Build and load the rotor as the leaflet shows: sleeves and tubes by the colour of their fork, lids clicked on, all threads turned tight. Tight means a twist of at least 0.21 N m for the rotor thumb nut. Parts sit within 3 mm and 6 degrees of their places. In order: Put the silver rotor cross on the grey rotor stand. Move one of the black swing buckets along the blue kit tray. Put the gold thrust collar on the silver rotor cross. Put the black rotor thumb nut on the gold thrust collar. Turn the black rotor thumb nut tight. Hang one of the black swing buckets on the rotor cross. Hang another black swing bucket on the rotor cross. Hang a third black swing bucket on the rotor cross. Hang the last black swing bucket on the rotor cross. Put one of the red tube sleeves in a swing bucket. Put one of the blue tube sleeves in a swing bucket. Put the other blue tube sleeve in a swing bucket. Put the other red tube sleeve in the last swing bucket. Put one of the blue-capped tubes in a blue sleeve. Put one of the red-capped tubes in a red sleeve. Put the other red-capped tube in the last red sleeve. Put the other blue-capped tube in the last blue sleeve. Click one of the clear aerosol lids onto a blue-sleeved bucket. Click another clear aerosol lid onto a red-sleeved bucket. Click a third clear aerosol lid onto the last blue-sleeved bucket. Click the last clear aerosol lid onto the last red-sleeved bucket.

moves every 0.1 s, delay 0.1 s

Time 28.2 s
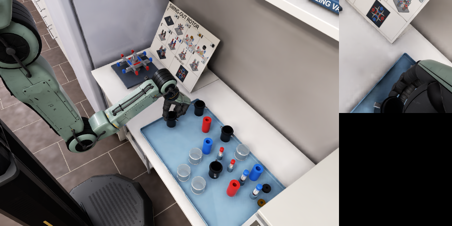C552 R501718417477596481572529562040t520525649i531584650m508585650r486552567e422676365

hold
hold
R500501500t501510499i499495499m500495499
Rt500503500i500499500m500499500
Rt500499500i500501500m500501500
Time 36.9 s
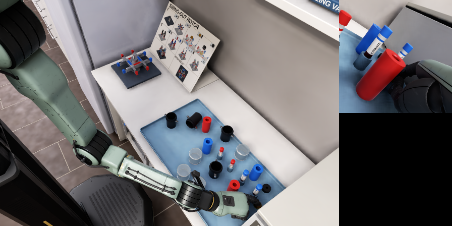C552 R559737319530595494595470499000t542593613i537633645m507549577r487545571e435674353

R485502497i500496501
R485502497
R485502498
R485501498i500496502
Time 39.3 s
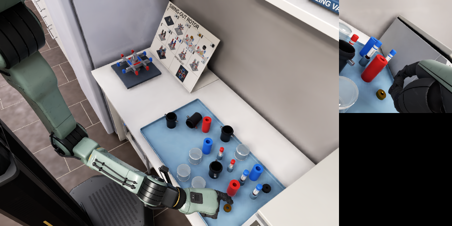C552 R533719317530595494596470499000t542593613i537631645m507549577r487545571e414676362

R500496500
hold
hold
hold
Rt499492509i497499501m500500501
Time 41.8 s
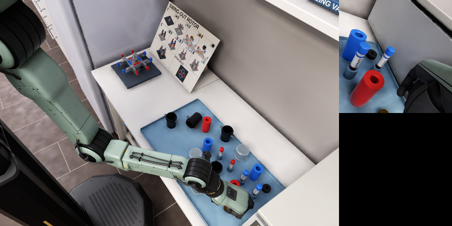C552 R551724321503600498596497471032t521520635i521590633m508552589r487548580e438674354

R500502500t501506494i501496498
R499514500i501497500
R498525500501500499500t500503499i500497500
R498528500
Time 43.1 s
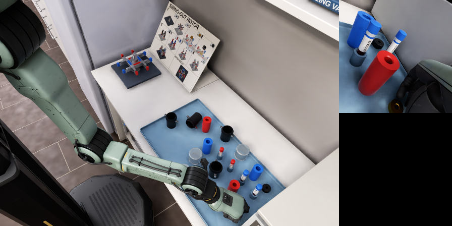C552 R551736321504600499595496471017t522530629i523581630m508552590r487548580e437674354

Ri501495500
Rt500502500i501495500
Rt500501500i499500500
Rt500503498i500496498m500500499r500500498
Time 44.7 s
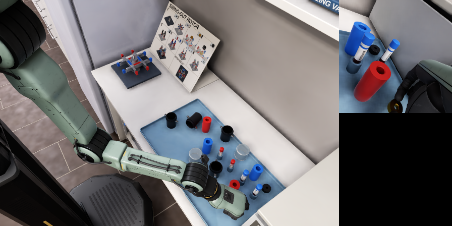C552 R551725321505600499596495471010t523535629i524575631m509553577r487550569e436674354

R482464534500492501500
R477474546500489500500
R474485552500488500500
R473493554501487501500
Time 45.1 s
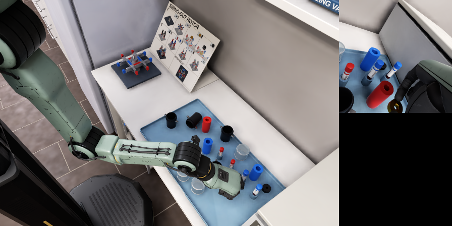C552 R544712334505600499598495482010t523535629i524575631m509554575r486551567e429675358

R473497554501487501500
R473499554501487501500
R473499554501486501500
R472499554501486500500
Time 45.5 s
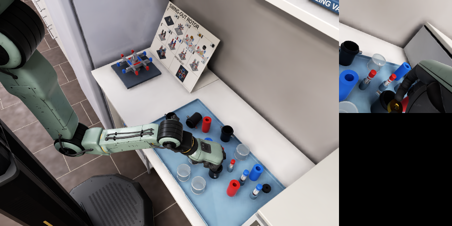C552 R530710361504600500600496504010t523535629i524575631m509554575r486551567e413676362

R472499554501487500500
R473499554501487501500
R473499554501487501500
R473500555501487501500
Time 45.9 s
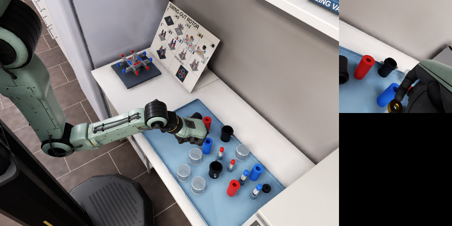C552 R519709382504600500598496521010t523535629i524575631m509554575r486551567e406676360

R472500555502486500500
R472499554502486500500
R472499554501487501500
R473499555501487501500
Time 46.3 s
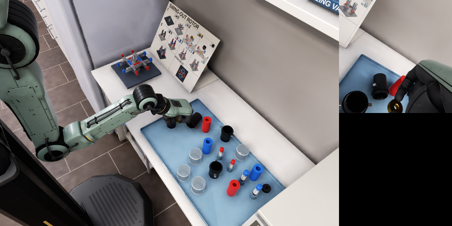C552 R505709408504600501591496542010t523535629i524575631m509554575r486551567e403675355

R473499554501487501500
R472499554501486501500
R472499555501486501500
R473498555502487501500
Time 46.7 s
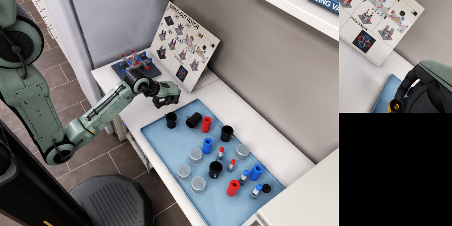C552 R493708432503600501580496559010t523535629i524575631m509554575r486551567e408676355

R473498555502487500500
R472499555501486500500
R472499555501486501500
R472499555501487501500
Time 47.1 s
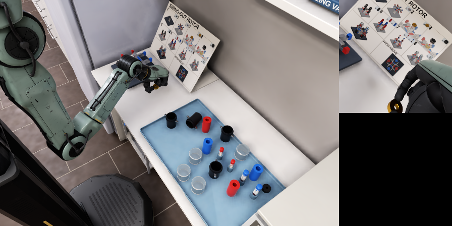C552 R480707456503600502567496574010t523535629i524575631m509554575r486551567e416676362

R472499554501487501500
R472498554501487501500
R473498555501487501500
R473498555501487501500
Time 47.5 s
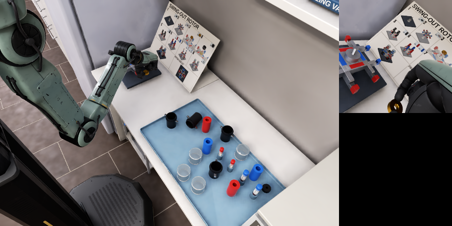C552 R469707476502600503553496584010t523535629i524575631m509554575r486551567e421676372

R472498555501486500500
R473499552501487500500
R476499546501489501500
R482502534501492501500
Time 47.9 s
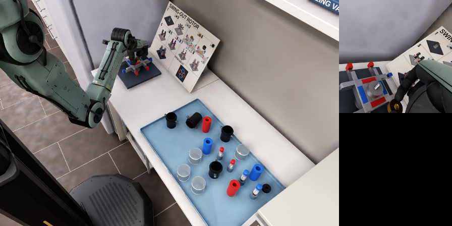C552 R457706500502600503536497593010t523535629i524575631m509554575r486551567e424672389

R489506522501495500500
R495505510501497500500
R499501503
hold
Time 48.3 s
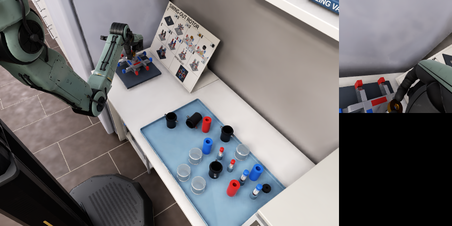C552 R452708510501600503527496596010t523535629i524575631m509554575r486551567e425670397

hold
R500500500501500500500
R500500500502500501500
R501502500502500501500
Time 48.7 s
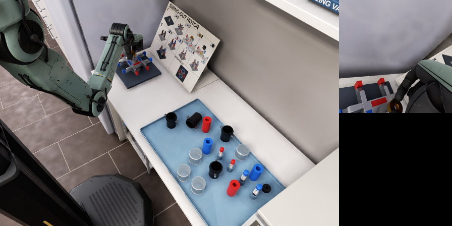C552 R452708510501600505527495596010t523535629i524575631m509554575r486551567e425670396

R501504500
R500505500
R500505500
R500506500
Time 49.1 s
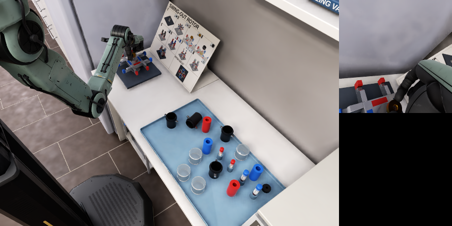C552 R452709511500600506527494596010t523535629i524575631m509554575r486551567e425670396

R500506500
R499505499
R499506499
R499506499
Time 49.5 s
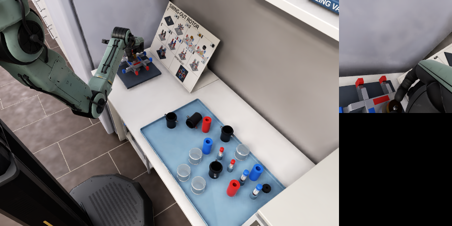C552 R452712511500600506527494596010t523535629i524575631m509554575r486551567e425670395

R499506499
R499506499
R499505499
R500500500
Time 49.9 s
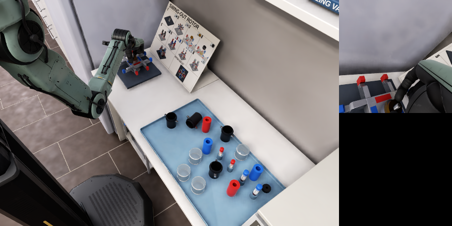C552 R452714511500600506527494596010t523535629i524575631m509554575r486551567e425670395

hold
hold
hold
hold
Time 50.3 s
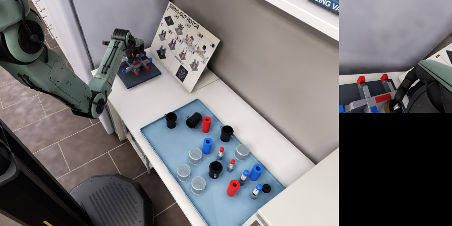C552 R452714511500600506527494596010t523535629i524575631m509554575r486551567e425670395

hold
Rt501512495i502487493r500501500
R499500499t501506498i501494497
Rt500499500i500500501r500499500
Ri500501500r500499500
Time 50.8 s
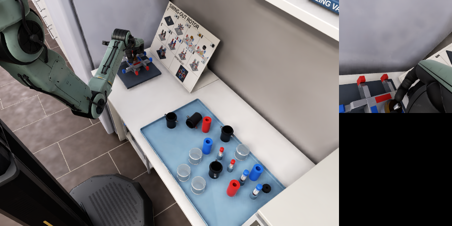C552 R452714511500600506527494596010t523535629i524576631m509554575r486551567e425670395

hold
Rt500498500i500501499
Rt500497500i500502499
Rt500494500i499507499m500499502r500500502
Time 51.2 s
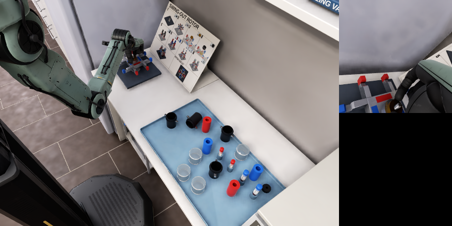C552 R452714510500600506527494596014t523533629i524578631m509554575r486551567e425670395

Rt500494500i499508500m500499507r500499506
Rt500497500m499499510r500499508
Ri499502500m499499508r501499507
Rm500500506r501499506
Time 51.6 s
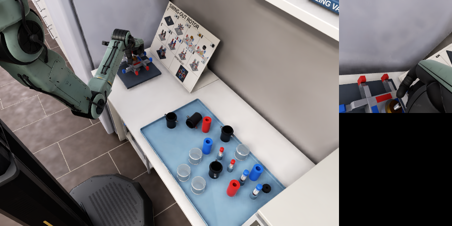C552 R452714510500600506527494596022t523527629i523585631m508552584r486549574e425670395

Rm500501504
R500499500m500501503
Rr500500501
R500494500
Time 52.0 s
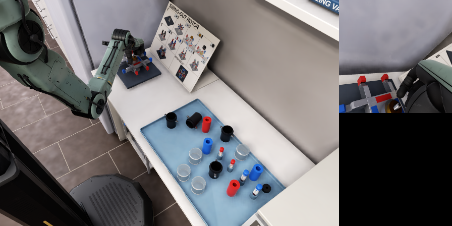C552 R452714510500600506527494596022t522528629i522585630m508553589r487548579e425670395

R500487500
R500483500
R500485500
R500490500
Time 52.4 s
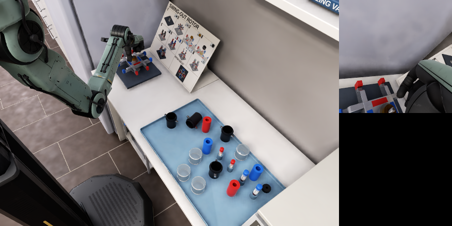C552 R452707510500600506527494596022t522528629i522585630m508553589r487548579e425670396

hold
hold
hold
Ri500500501
Rt500496507i500506509m500500508
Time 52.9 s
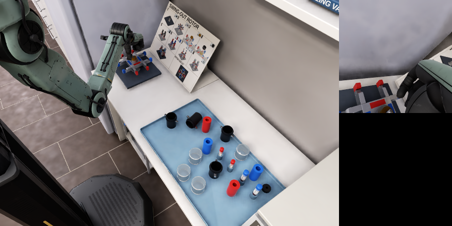C552 R452706510500600506527494596022t522528629i522585630m508553589r487548579e425670396

Rt500484517i501520518m499506530
Rt498470518i504532516m498535551
Rt500468510i505530507m498564548
Rt498477502i507516501m500556526
